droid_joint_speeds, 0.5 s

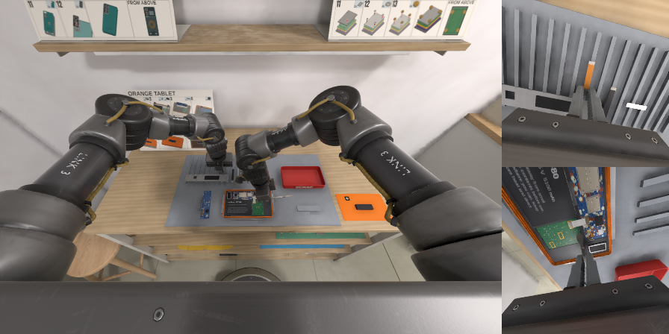R joints 89 -7 -123 89 -73 1 -84, 454 -71 42, 0 -27 -96, 100 1 0, 5. L joints 86 9 -121 71 -56 -1 -25, 606 135 25, 13 0 -99, 0 -100 0, 10. Torso joints 781. Base. Head 0 52. Camera 125 0 670, 61 0 -79, 0 -100 0

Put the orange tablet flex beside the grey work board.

[-0.04, -0.06, -0.02, -0.10, 0.00, 0.01, -0.03, 1.00, 0.09, 0.03, 0.04, 0.11, -0.07, 0.01, 0.05, 0.85, 0.000, 0.000, 0.000, 0.000, 0.00, 0.00]
